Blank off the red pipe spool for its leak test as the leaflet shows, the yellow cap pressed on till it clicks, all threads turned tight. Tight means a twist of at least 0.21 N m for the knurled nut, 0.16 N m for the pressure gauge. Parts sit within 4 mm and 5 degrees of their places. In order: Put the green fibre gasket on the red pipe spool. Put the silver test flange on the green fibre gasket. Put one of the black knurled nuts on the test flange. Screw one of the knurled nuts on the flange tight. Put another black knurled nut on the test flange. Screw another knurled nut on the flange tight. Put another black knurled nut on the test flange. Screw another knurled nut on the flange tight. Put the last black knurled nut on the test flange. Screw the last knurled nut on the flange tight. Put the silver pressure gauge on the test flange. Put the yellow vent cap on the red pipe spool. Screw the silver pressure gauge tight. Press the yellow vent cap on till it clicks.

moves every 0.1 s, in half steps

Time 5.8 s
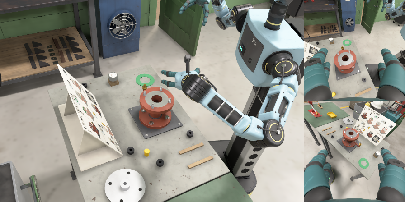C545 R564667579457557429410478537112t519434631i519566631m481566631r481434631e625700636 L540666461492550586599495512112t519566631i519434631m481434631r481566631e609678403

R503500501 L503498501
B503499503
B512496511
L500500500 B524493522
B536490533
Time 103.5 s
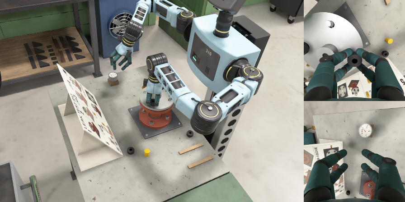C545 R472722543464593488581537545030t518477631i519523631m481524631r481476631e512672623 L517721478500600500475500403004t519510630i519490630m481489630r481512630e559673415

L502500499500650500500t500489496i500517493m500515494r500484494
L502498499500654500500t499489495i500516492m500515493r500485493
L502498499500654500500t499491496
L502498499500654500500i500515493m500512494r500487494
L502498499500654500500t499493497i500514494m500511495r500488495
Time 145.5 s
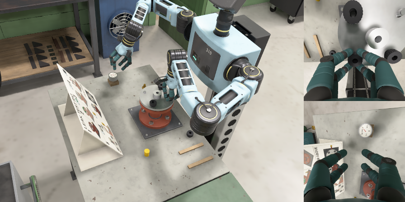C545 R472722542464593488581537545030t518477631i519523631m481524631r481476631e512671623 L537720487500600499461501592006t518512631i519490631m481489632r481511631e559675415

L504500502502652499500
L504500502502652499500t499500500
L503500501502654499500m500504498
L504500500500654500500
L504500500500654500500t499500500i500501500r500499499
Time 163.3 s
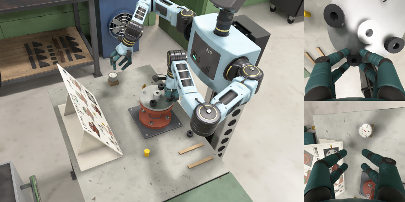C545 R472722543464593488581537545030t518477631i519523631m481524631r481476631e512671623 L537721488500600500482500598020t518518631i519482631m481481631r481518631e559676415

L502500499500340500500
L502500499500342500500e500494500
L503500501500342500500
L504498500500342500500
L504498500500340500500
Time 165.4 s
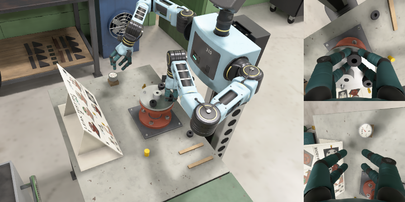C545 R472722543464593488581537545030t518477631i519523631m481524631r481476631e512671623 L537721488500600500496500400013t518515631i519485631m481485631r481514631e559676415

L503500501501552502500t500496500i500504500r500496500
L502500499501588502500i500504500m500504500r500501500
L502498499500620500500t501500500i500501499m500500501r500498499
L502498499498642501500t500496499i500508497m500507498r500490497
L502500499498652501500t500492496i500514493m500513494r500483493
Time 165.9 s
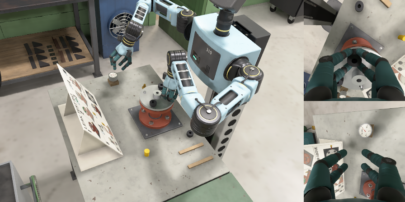C545 R472722543464593488581537545030t518477631i519523631m481524631r481476631e512671623 L537721488500600501448501415007t519511631i519488631m481488631r481514631e559676415

L502500499499654503500t500489495i500518492m500516492r500481492
L504500500500654500500m500515493
L504498500500654500500
L503498498500654500500
L502498499501654502500
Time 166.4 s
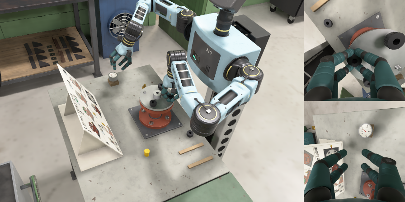C545 R472722543464593488581537545030t518477631i519523631m481524631r481476631e512671623 L537721488501600500401501516000t520507629i519492629m481493629r481508630e559676415

L502498499501654502500
L502498499499654503500
L502498499499656503500
L502498499499656503500
L502498499500654500500
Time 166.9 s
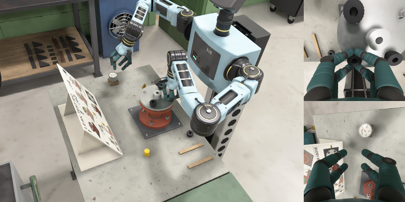C545 R472722543464593488581537545030t518477631i519523631m481524631r481476631e512671623 L537722488500600500458500591000t520507629i519492630m481493629r481508630e559676415

L502498499500654500500
L503498501500654500500
L503498501500654500500
L503498501500654500500
L503498501500654500500
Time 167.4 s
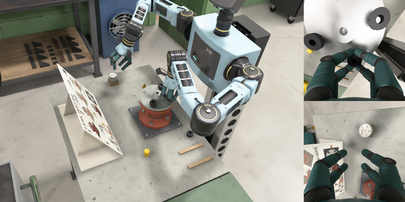C545 R472722542464593488581537545030t518477631i519523631m481524631r481476631e512671623 L537722488500600500569500572000t520507629i519492630m481493629r481508630e559676415

L503498501501656502500
L503498501501656502500
L504498500500654500500
L504498500500654500500
L504498500500654500500
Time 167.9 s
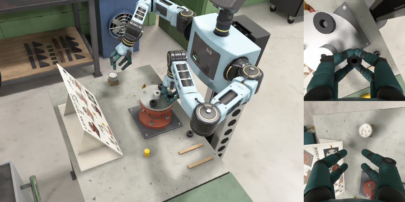C545 R472722543464593488581537545030t518477631i519523631m481524631r481476631e512671623 L537722488500600500599500483000t520507629i519492630m481493629r481508630e559676415

L504498500500654500500
L504498500500646500500
L504498500500606500500
L504498500500560500500
hold
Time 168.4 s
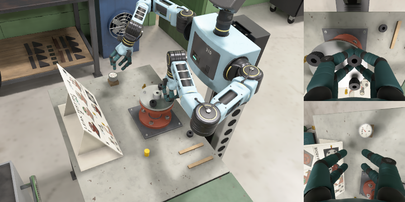C545 R472722543464593488581537545030t518477631i519523631m481524631r481476631e512671623 L537722488500600500540500408000t520507629i519492630m481493629r481508630e559676415

hold
hold
hold
L503498498500494500500t499495498i500512494m500511495r500488494
L503498498500480500500t499501500i500504498m500502498r500496498
L503498498500442500500t499509502i500494501m500493501r500506501
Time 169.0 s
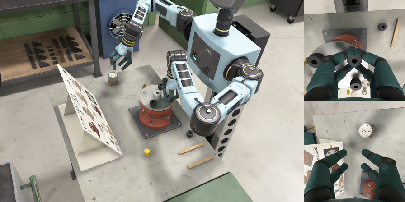C545 R472722543464593488581537545030t518477631i519523631m481524631r481476631e512671623 L537722488500600500540500408000t519507629i519492630m481492629r481508630e559676415

L504498500500400500500t499511502i500490501m500490501r500510501
L504498500500370500500t499511502i500489502m500490502r500511502
L503500501500356500500i500491501m500491502r500510501
L502500499500354500500t500501501i500495501m500497501r500505501
L502500499500352500500t500499500i500499500r500501500e500494500
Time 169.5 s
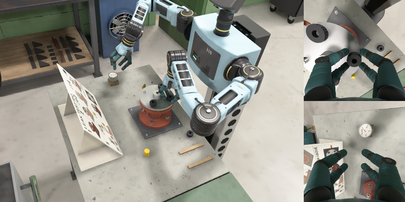C545 R472722543464593488581537545030t518477631i519523631m481524631r481476631e512671623 L537722488500600500595500468023t518519631i519480631m481481631r481520631e559676415

L502498499500352500500i500502500m500501500r500498500
L503498498500352500500m500501500
L503500498501352502500
L504500500501352502500
L503500501500352500500
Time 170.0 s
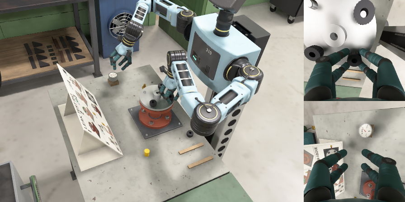C545 R472722543464593488581537545030t518477631i519523631m481524631r481476631e512671623 L537722488500600500576500566020t518518631i519482631m481482631r481518631e559675415

L503500501500352500500
L502500499500352500500
L503500498500352500500
L503498498500352500500
L503498498500352500500
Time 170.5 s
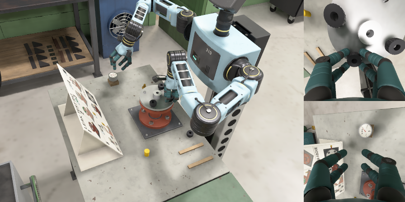C545 R472722543464593488581537545030t518477631i519523631m481524631r481476631e512671623 L537722488500600500481500598020t518518631i519482631m481482631r481518631e559676415

L503498501500352500500
L503500501500352500500
L503500501500354500500
L502500499500354500500
L503498498500352500500
